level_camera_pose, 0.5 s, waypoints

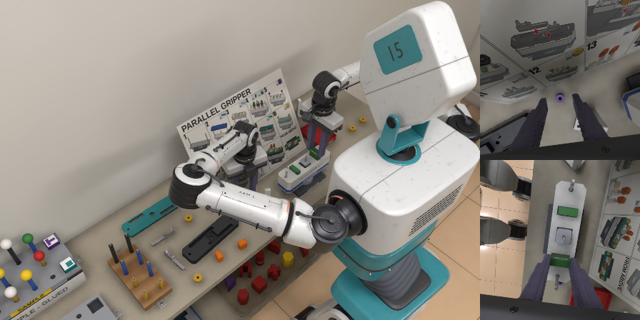R 239 1106 1052, 0 100 -1, -66 1 75, 35. L 10 1175 932, 0 100 0, 90 0 45, 47. Base. Camera 2070, 0 74 67, 100 0 0
R560777513500600499434501575035 L502794483500600500590500545047 B500500500

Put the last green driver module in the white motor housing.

R560782513500600500433500574000
